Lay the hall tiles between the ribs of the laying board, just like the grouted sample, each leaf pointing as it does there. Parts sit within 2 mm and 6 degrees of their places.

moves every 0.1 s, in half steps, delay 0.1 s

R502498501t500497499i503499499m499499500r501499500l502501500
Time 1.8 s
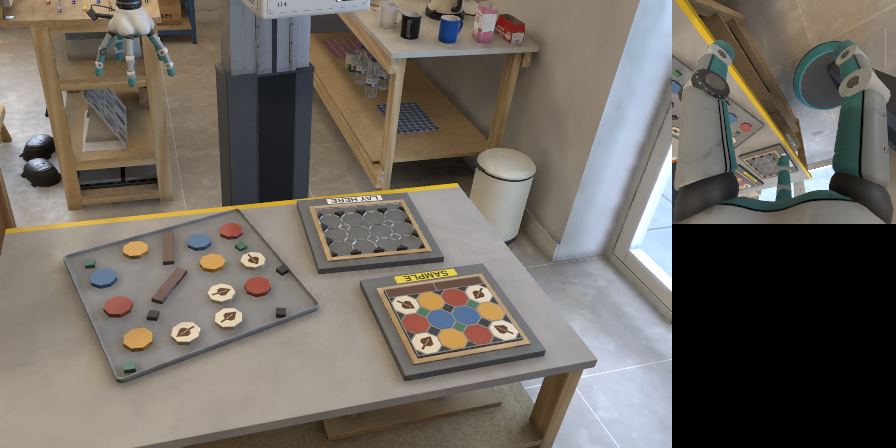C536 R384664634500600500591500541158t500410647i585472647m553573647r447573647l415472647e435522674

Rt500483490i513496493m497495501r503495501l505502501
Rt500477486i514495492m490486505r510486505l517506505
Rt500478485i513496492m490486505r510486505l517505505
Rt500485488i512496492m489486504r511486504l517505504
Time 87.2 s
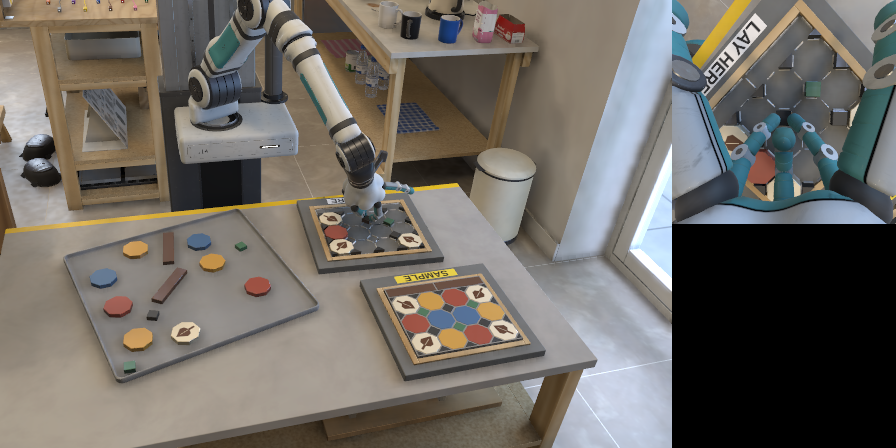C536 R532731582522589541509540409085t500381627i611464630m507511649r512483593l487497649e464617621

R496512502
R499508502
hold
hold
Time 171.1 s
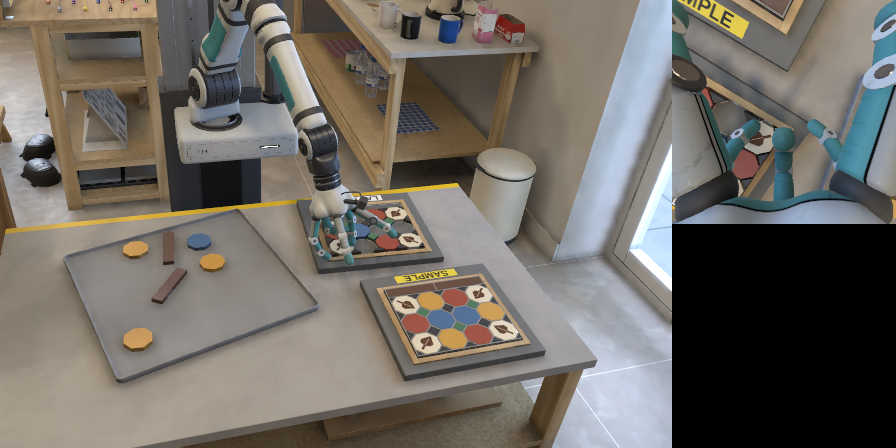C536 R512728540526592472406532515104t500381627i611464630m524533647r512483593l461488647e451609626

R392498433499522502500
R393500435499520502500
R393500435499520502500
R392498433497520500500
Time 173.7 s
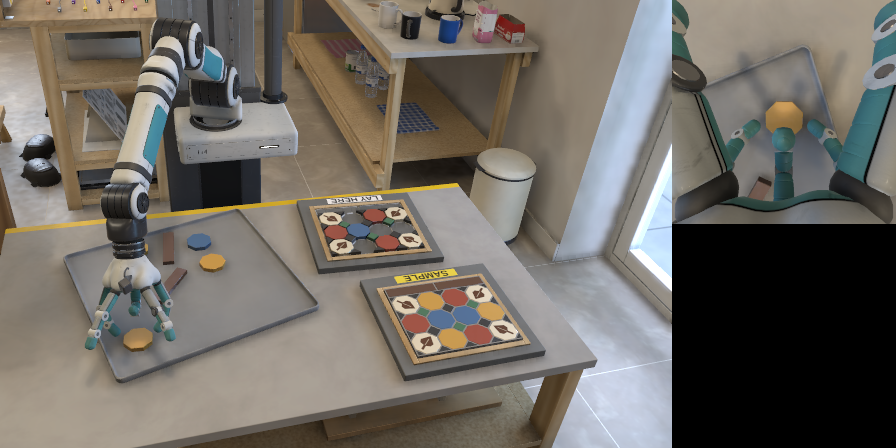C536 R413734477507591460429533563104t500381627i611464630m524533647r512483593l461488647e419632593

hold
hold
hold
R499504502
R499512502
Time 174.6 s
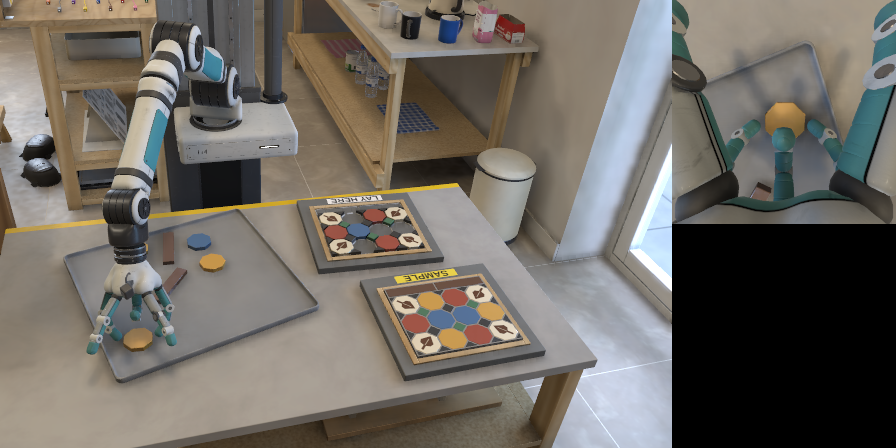C536 R413738477507591460429533563104t500381627i611464630m524533647r512483593l461488647e419633593

hold
Rm494492500l510503500
Rm495493501l508502501
Rm495492501l509502501
Rm495493500l508502500
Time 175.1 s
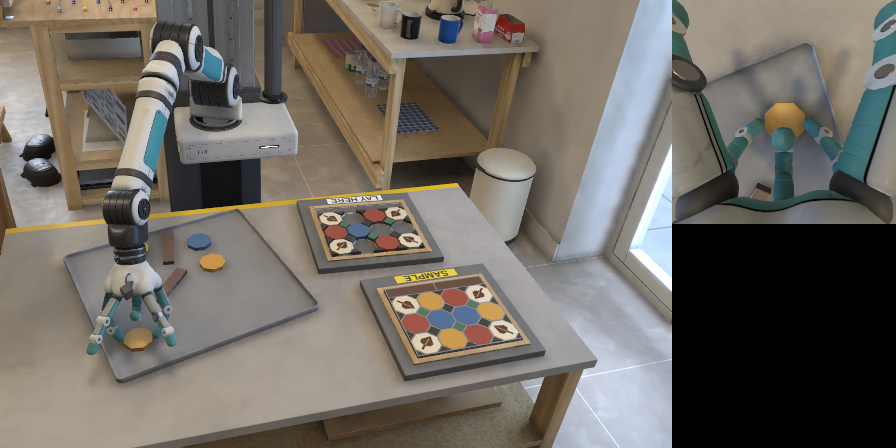C536 R413738477507591460429533563099t500381627i611464630m520528648r512483593l467490647e419634592

Rm494492498l507502499
Rm492490497l511504497
Rl513506496
Rl513508495
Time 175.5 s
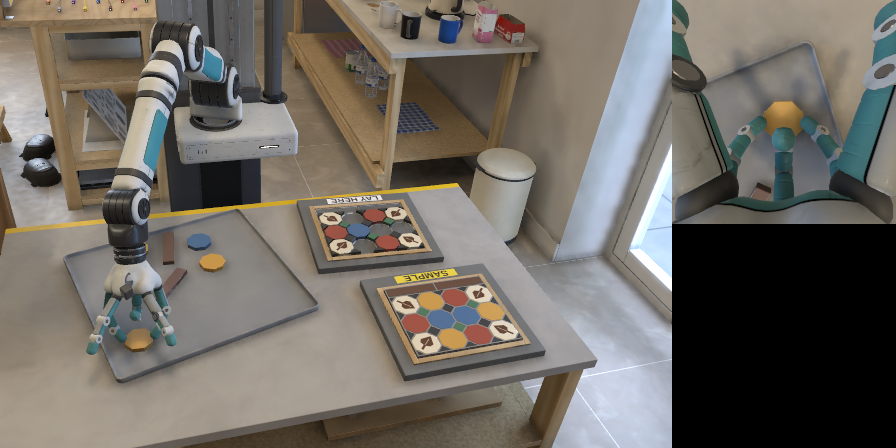C536 R413738477507591460429533563097t500381627i611464630m519524648r512483593l471489648e419633592

Rl514510494
Rl513511494
Rl513512493
hold
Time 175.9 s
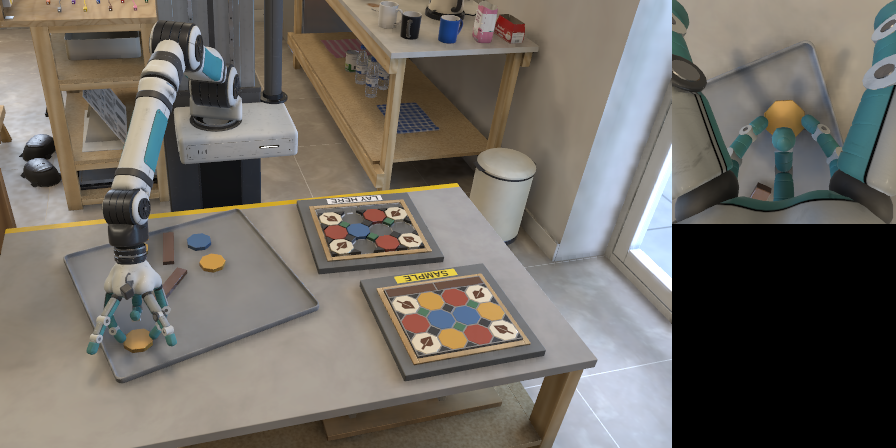C536 R413737477507591460429533563098t500381627i611464630m521523649r512483593l472490648e419633592

R499498502
R499486502
R503472505
R522458518500498500500
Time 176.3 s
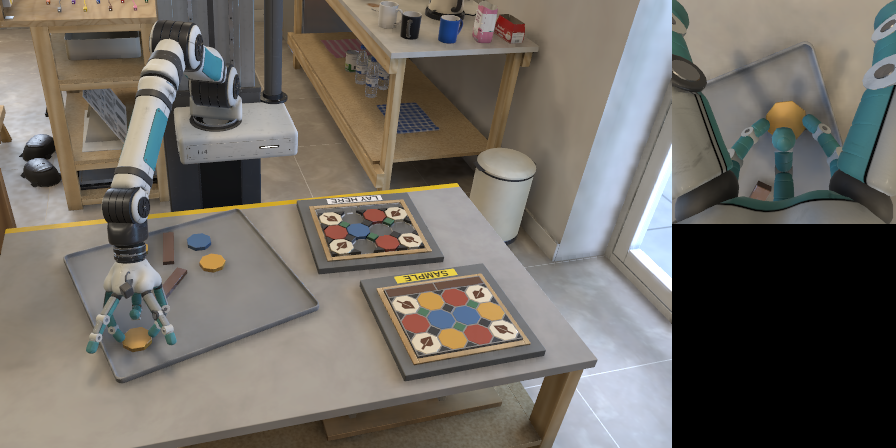C536 R414735477507591460429533563098t500381627i611464630m522524650r512483593l471495648e419632594

R546456532500494500500
R572462551500490500500
R591472566500486500500
R602482572500484500500
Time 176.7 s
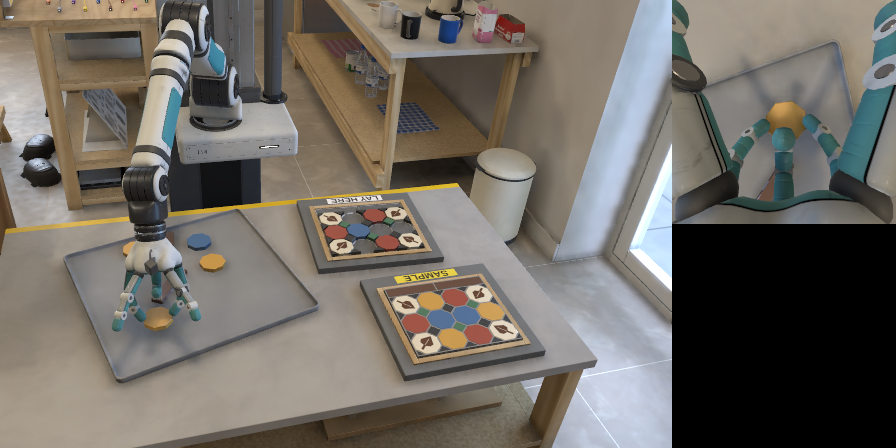C536 R429727488510591460425533557098t500381627i611464630m522524650r512483593l471495648e425622603

R603492573500482500500
R603496573500480500500
R603498573501480498500
R603498573501480498500
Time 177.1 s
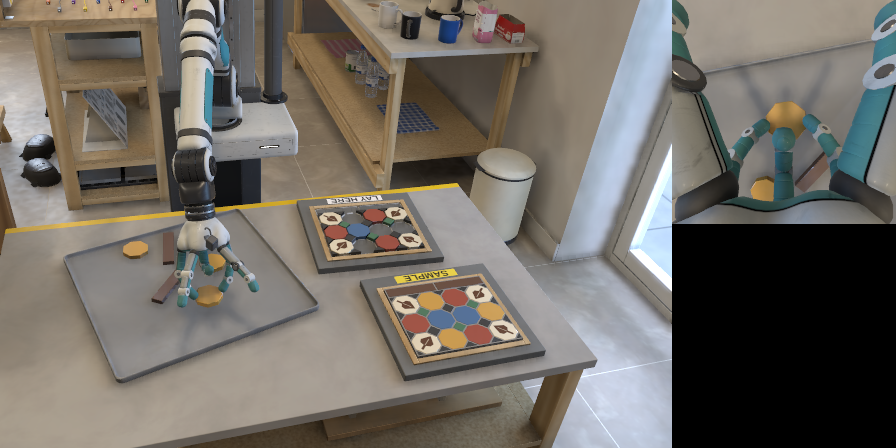C536 R449726502515591462418533547098t500381627i611464630m522524650r512483593l471495648e431615610

R602498574501480498500
R602498574501480498500
R602498572500478500500
R602498572500478500500
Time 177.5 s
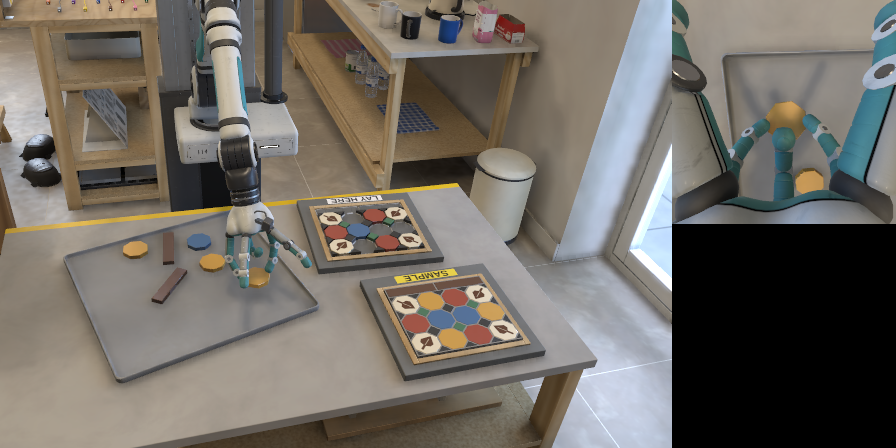C536 R475726520521591465411533532098t500381627i611464630m522524650r512483593l471495648e439609621

R602498572501476498500
R602496574501476498500
R602496574501476498500
R602498572501476498500
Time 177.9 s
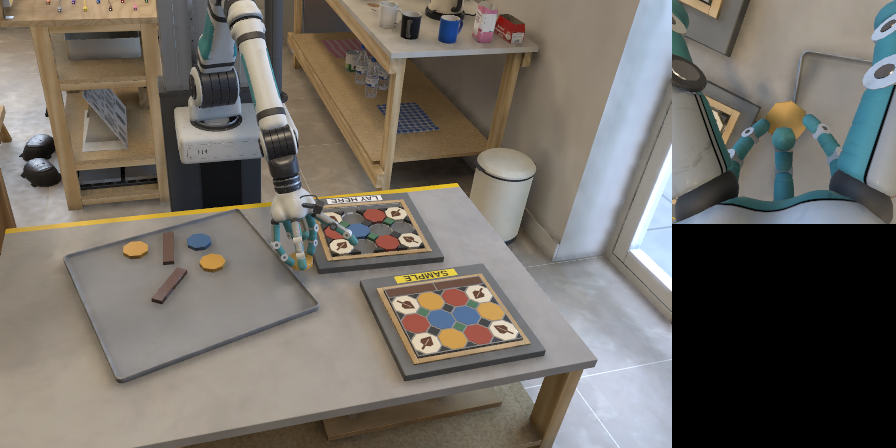C536 R496726534526591468407533518098t500381627i611464630m522524650r512483593l471495648e444607626

R602500572501476498500
R598498569501476498500
R593498567501478498500
R576502556501480498500
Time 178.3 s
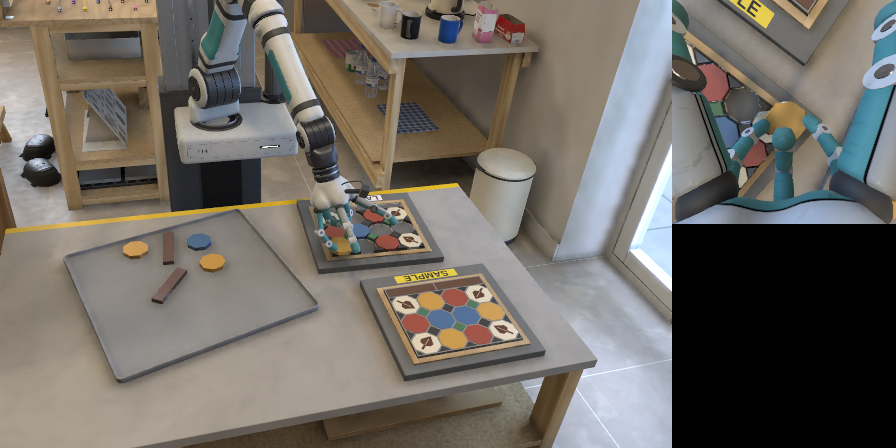C536 R521726552532591475405533499098t500381627i611464630m522524650r512483593l471495648e452607632

R557506544500484500500
R537508527500490500500
R520506516
R508504506
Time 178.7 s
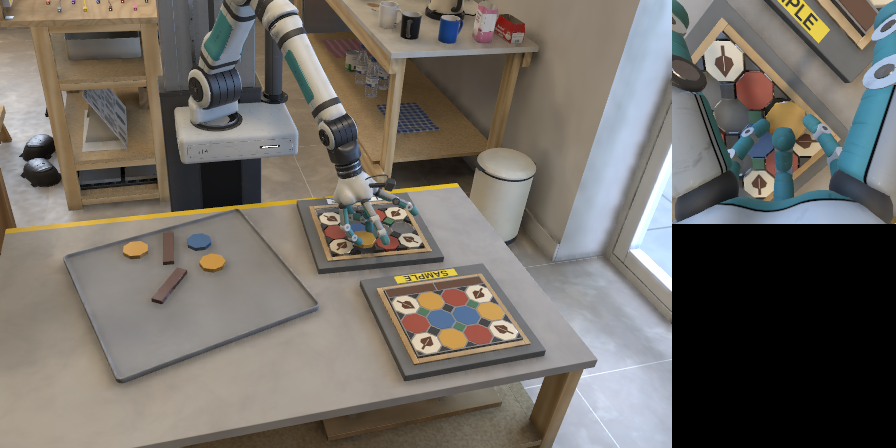C536 R531729559533592478406532491098t500381627i611464630m522524650r512483593l471495648e456608632

R499504502
R497502500
hold
hold
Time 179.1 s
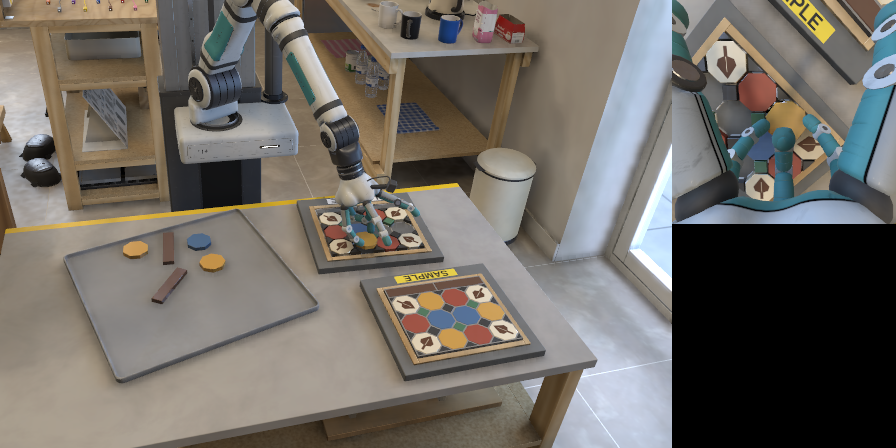C536 R531729559534591478406532491098t500381627i611464630m522524650r512483593l471495648e456608632

hold
hold
R497498500
R494498501
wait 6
R499498502500506497500
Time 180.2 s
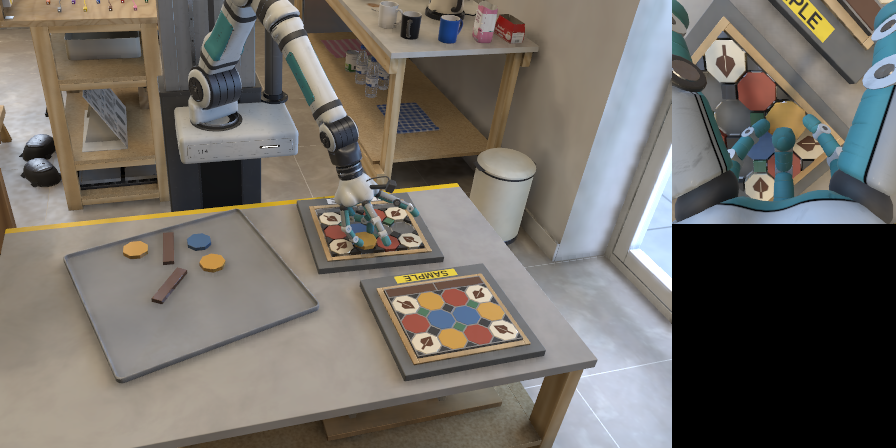C536 R531730559534591478406532491098t500381627i611464630m522524650r512483593l471495648e456608632

R500500503498514496500
R499502504498518499500
R499504504498516499500
R499508502
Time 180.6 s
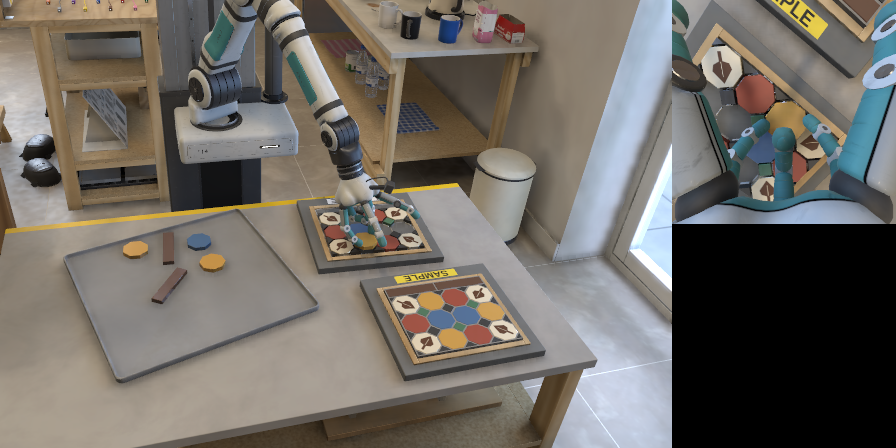C536 R531730559532591474406534501098t500381627i611464630m522524650r512483593l471495648e456608633

R499510502498502499500
R497508500
R499504502
hold
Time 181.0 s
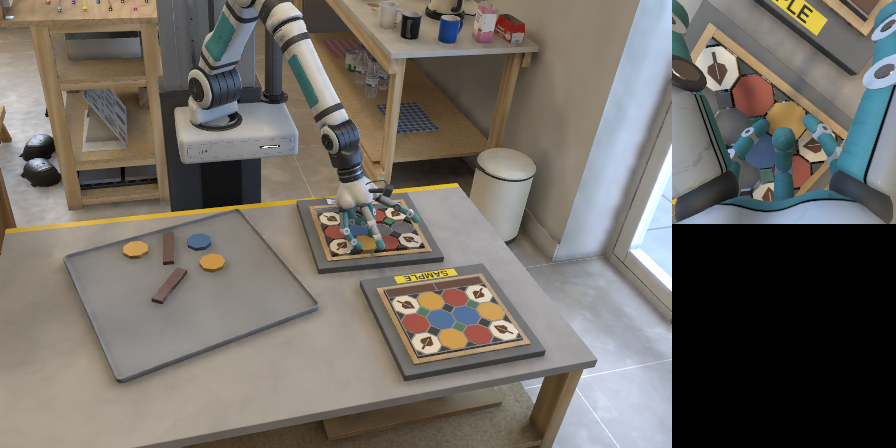C536 R531733559532590472406535503098t500381627i611464630m522524650r512483593l471495648e457609632

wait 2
Rm506508500l492497500
Rl493498499
Rl493498499
R497498500m503506499l492496500
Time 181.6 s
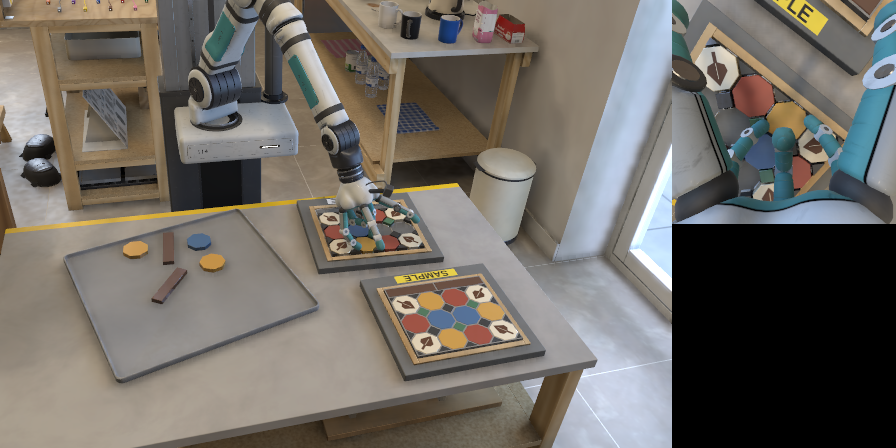C536 R531733559533590472406535503101t500381627i611464630m525528650r512483593l468494647e458609632

Rm499502498l494495500
Rm497501498l496495500
Rl498496500
Rm498500499l500498500
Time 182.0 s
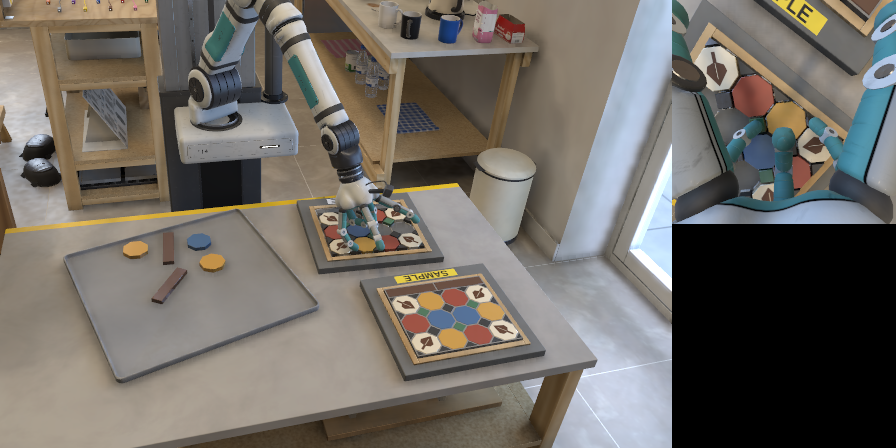C536 R531733559533590472406535503104t500381627i611464630m525532648r512483593l461489647e458609632

hold
hold
R499484502
R493472502500502500500
R470476502502504501500
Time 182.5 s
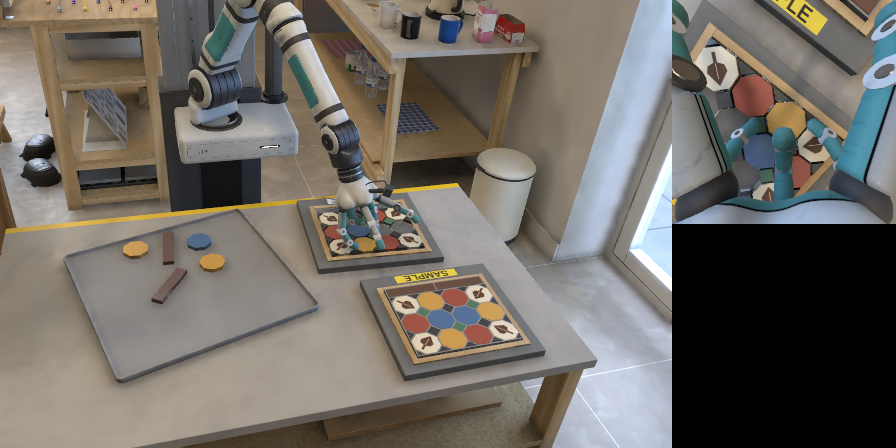C536 R531732559532590472406535503103t500381627i611464630m524532647r512483593l461488647e457608632

R443490500503506503500
R412494501503508503500
R386496501503512503500
R375496502505514504500
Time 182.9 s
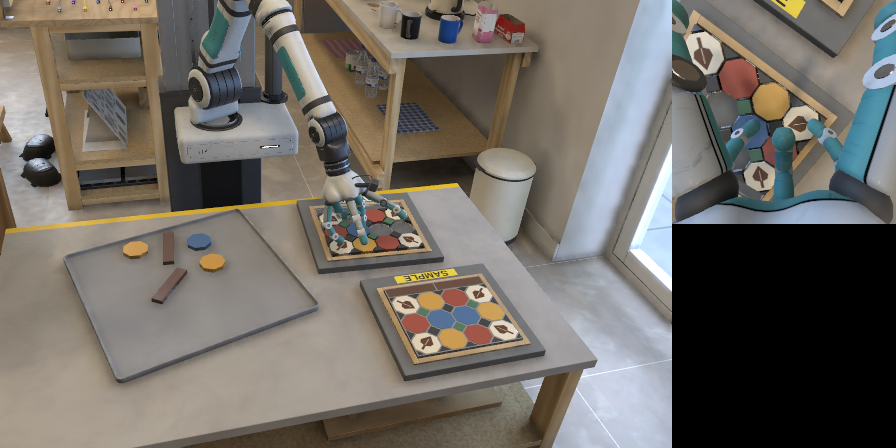C536 R516729559530591472406533509103t500381627i611464630m524532647r512483593l461487647e447604637

R373498501503516505500
R372500500503518505500
R371500501505520504500
R371498501506522505500
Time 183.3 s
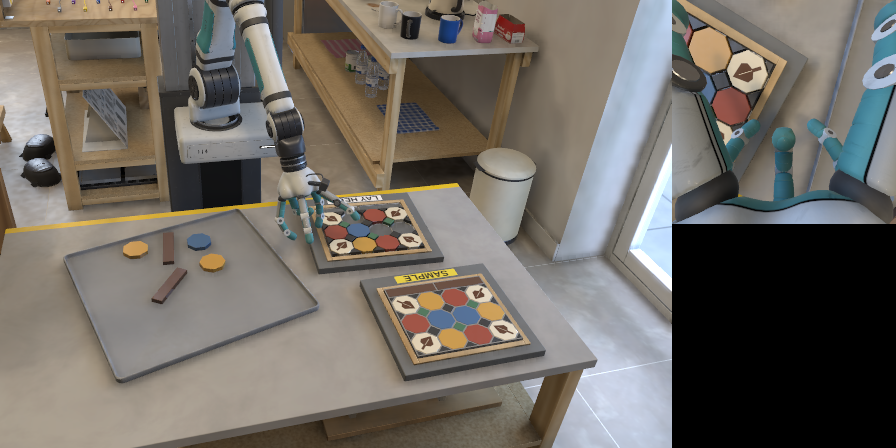C536 R488729559524593472407530522103t500381627i611464630m524532647r512483593l461487647e437600643

R371498501505522507500
R371500501505524507500
R371500501505526504500
R375502499505526504500
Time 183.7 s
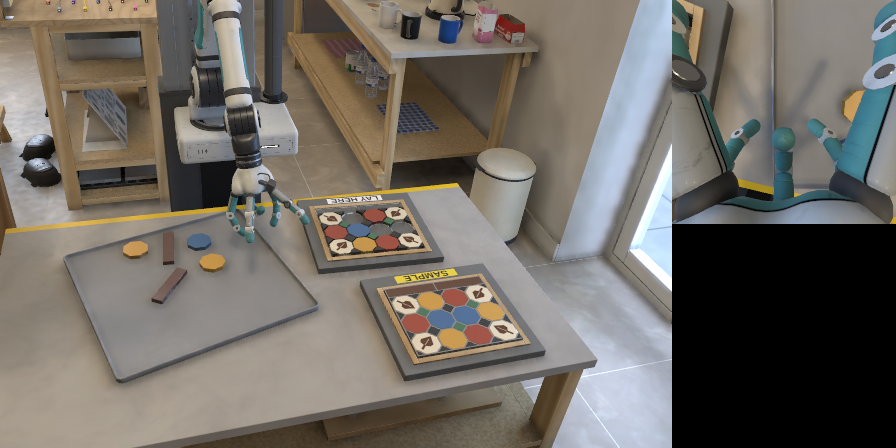C536 R463729559517594472411527536103t500381627i611464630m524532647r512483593l461487647e432599648

R380508499506526505500
R400514499505522504500
R423522500503518503500
R449522500502512504500
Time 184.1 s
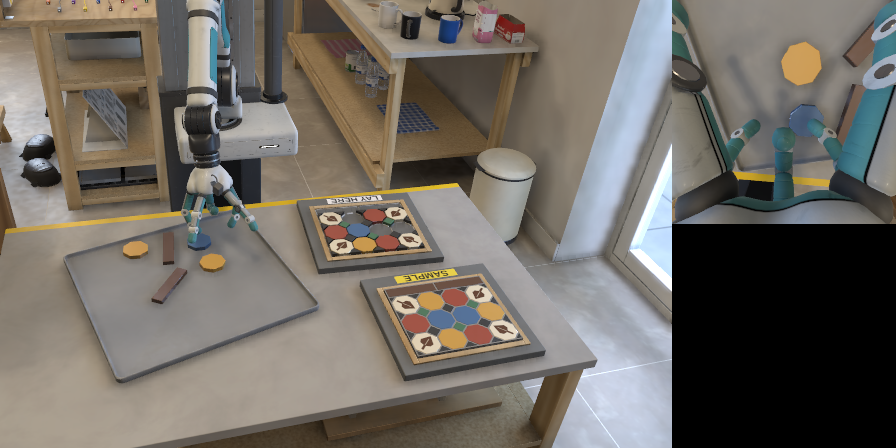C536 R438730559511596473419524553103t500381627i611464630m524532647r512483593l461487647e428599648

R470518499500506503500
R486508502
hold
hold
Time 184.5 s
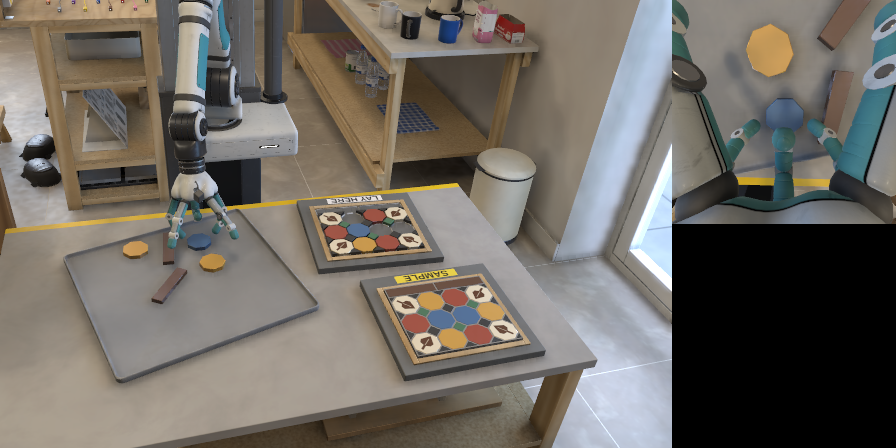C536 R430734559508596473422523558103t500381627i611464630m524532647r512483593l461487647e427599645

R500500500
hold
R498506499500502500500
R498514499
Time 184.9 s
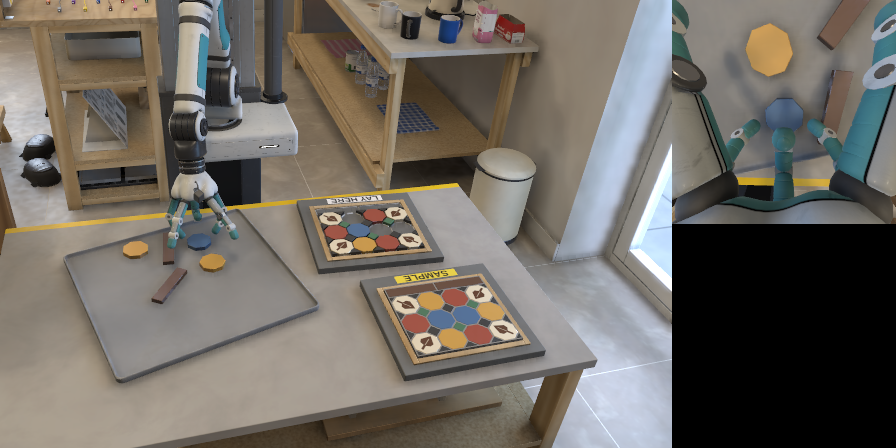C536 R430735559508596473422523558103t500381627i611464630m524532647r512483593l461487647e427599644

R498516499500502500500
R500514500
hold
hold
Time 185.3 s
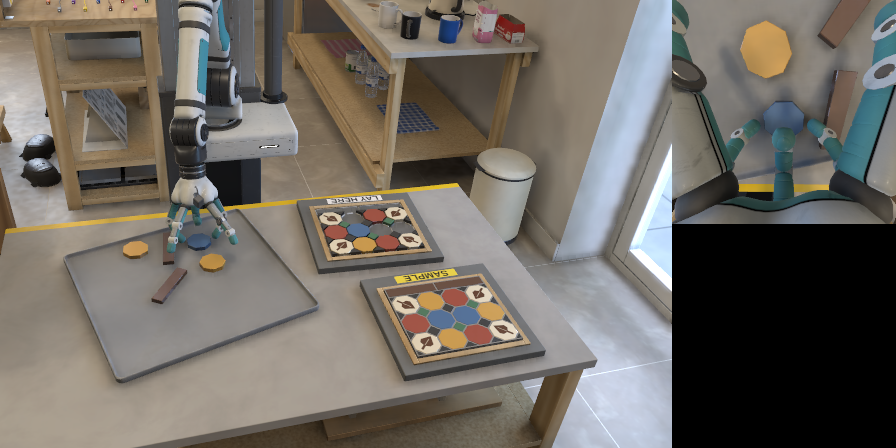C536 R430738559507596473423523559103t500381627i611464630m524532647r512483593l461487647e427600642

hold
Rm494493500l509503501
hold
Rm494492500l509503500
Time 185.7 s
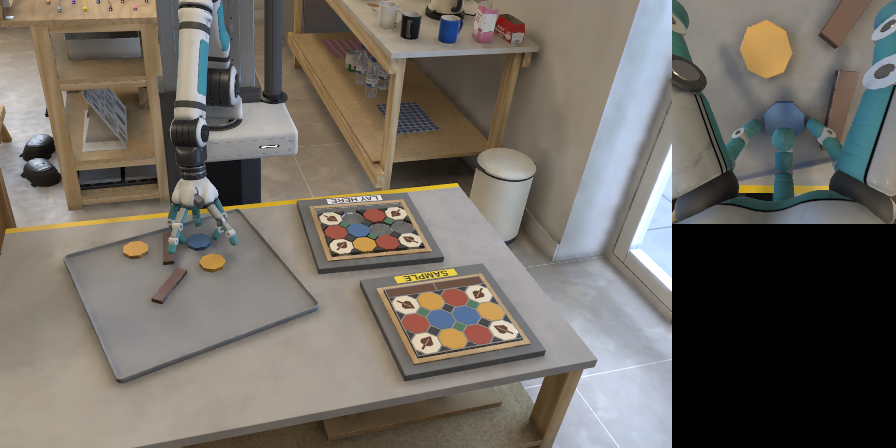C536 R430738559507596473423523559101t500381627i611464630m522530647r512483593l464488648e427600641

Rm495493499l509503499
Rm494491499l510503498
R499500502m493491498l511504497
Rm491491497l510504497
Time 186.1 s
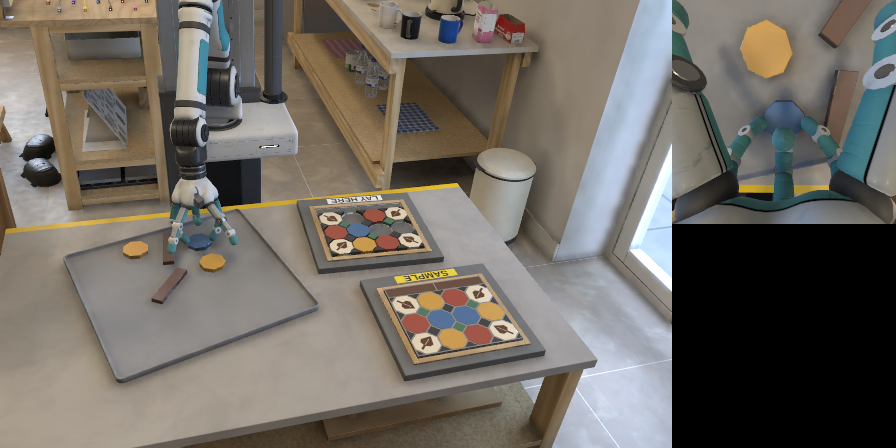C536 R430738559507596473423523559097t500381627i611464630m519524648r512483593l471489648e427600642

Rm488490495
Rm486490494
Rm485492494
hold
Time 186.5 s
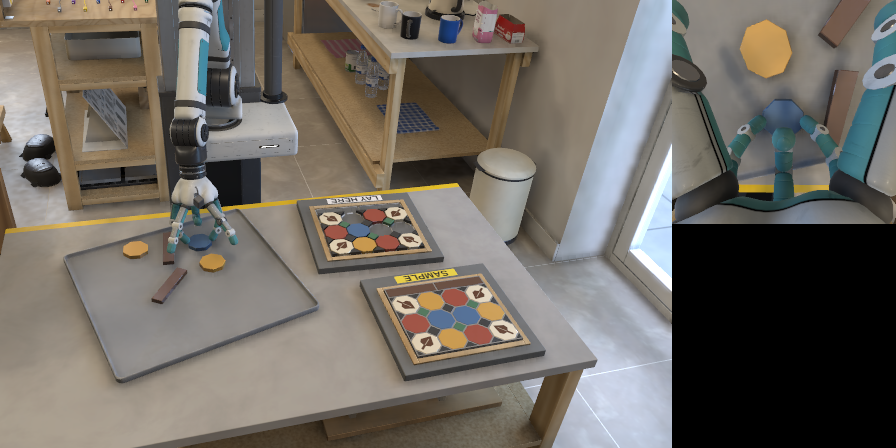C536 R430738559507596473423523559096t500381627i611464630m518523648r512483593l471487649e427600642

hold
R499488502
R503472503
R525460504500494500500
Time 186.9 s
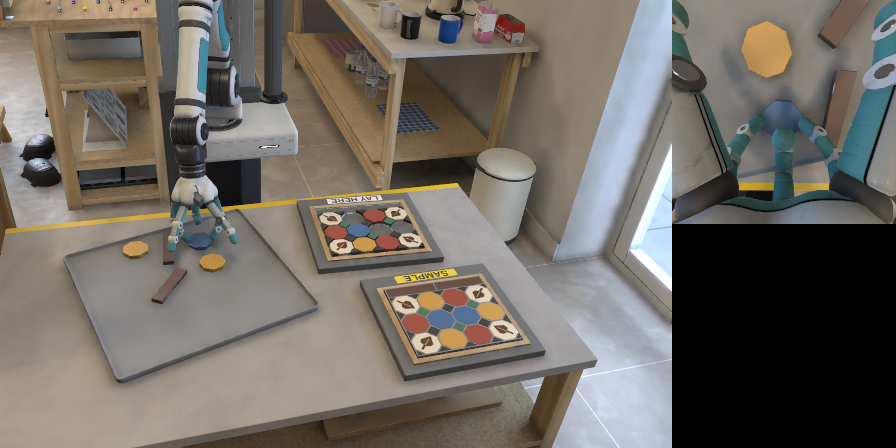C536 R431735559507596473423523559096t500381627i611464630m514525648r512483593l470487649e427599644

R552458509500488500500
R585464512500480500500
R608472515500474500500
R619484518501470498500
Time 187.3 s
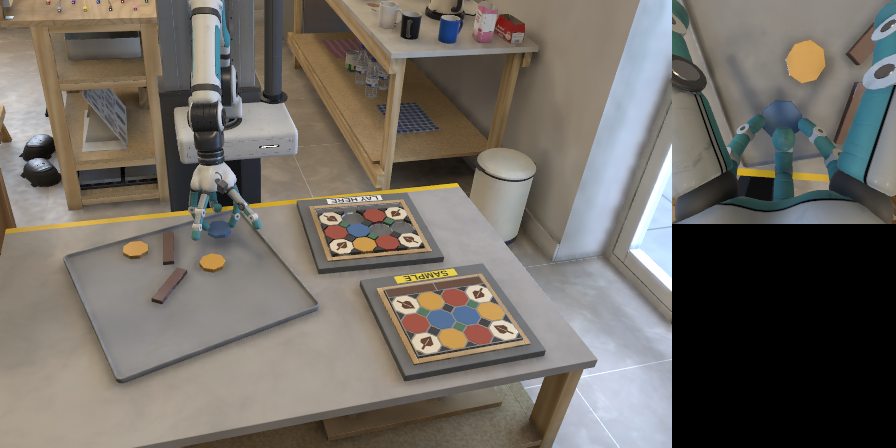C536 R445728561510596474416522550096t500381627i611464630m514525648r512483593l470486649e429598650

R623492519501470498500
R624496518501472498500
R623498519500472497500
R623498519500474497500
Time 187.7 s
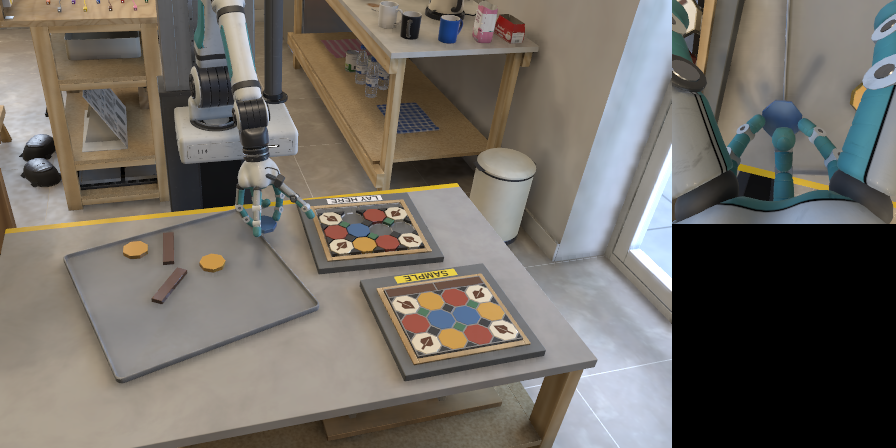C536 R473726565515596477407521530096t500381627i611464630m514525648r512483593l470486649e433598650

R623498519500476497500
R624498518501476498500
R623498519501476498500
R623500519500480497500
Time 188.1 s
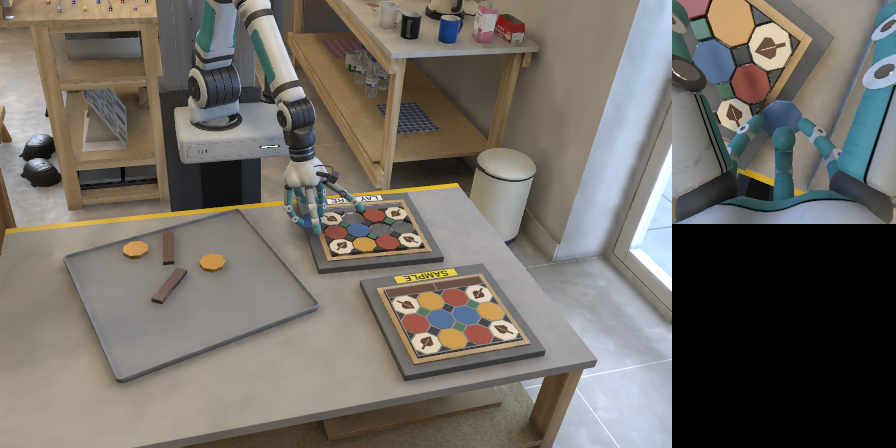C536 R500726569518596481403521513096t500381627i611464630m514525648r512483593l470486649e440600645

R621500518500482497500
R619500518501482498500
R613500516501484498500
R594504514500488497500
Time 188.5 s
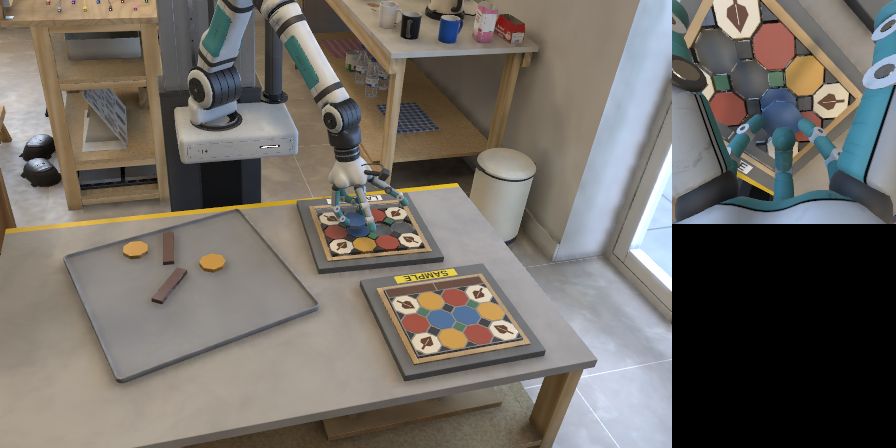C536 R527727574521596484402521499096t500381627i611464630m514525648r512483593l470486649e452604640

R571506511500492497500
R545506508500496497500
R523506506500498497500
R507506503
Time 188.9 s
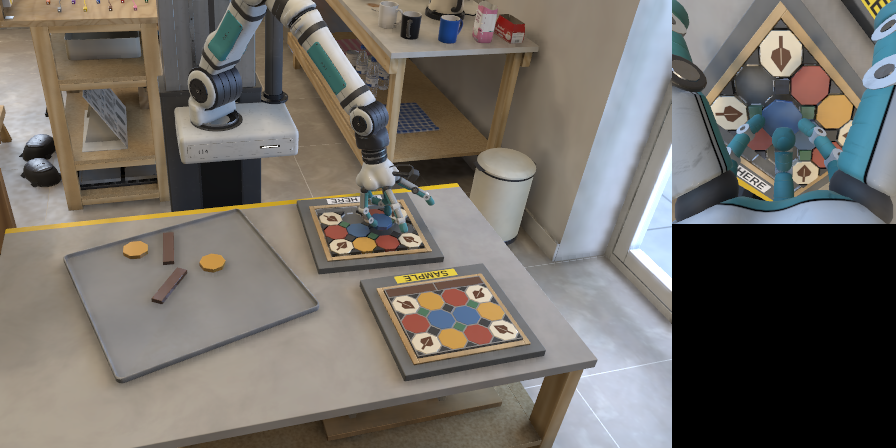C536 R542729576522596485403522494096t500381627i611464630m514525648r512483593l470486649e461609637

R500504500
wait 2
R499498502
hold
R499498502500498500500
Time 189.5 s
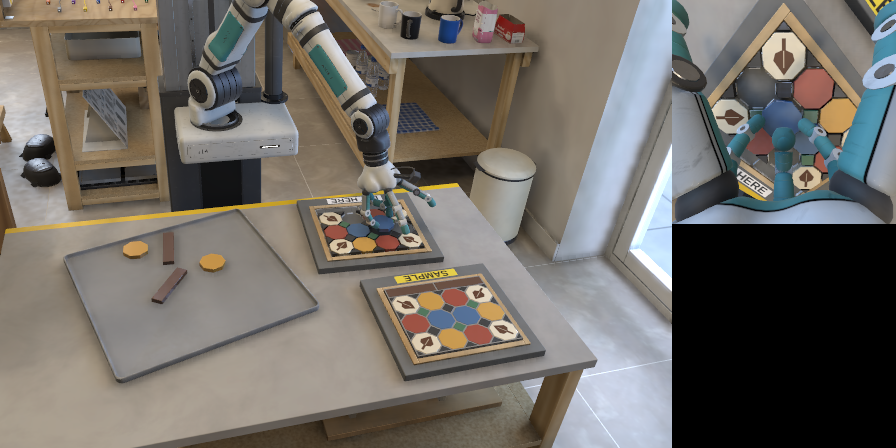C536 R542730576523596485403522494096t500381627i611464630m514525648r512483593l470486649e462609636

hold
hold
R497496500
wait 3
R497498500498494499500
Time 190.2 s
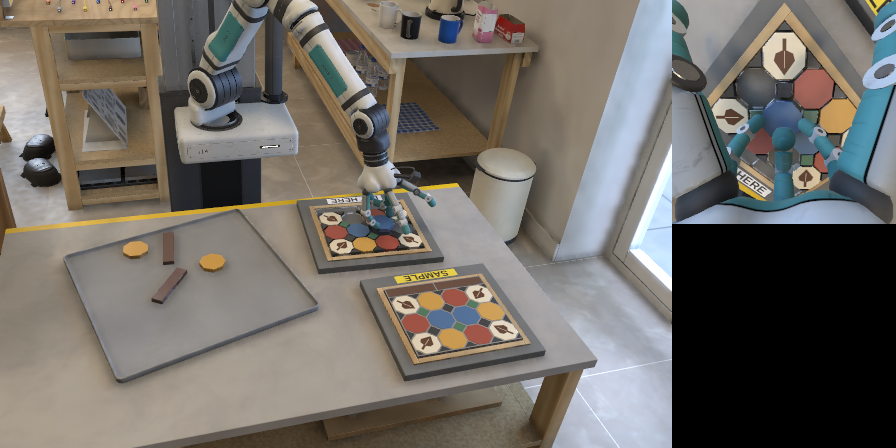C536 R542730576523596485403522493096t500381627i611464630m514525648r512483593l470486649e462609636

R496500499497490497500
R494502498498488496500
R496504499500486497500
R497508500
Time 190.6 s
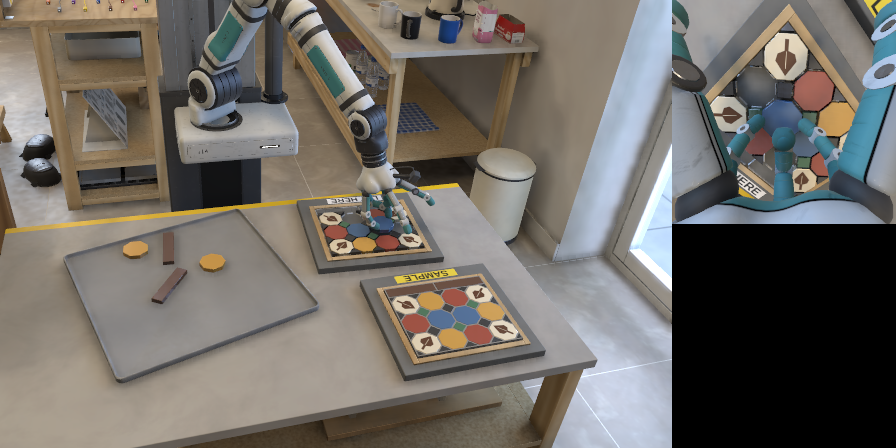C536 R542730575526596485404524486096t500381627i611464630m514525648r512483593l470486649e462609636

R497510500
R497508500
R499504502
hold
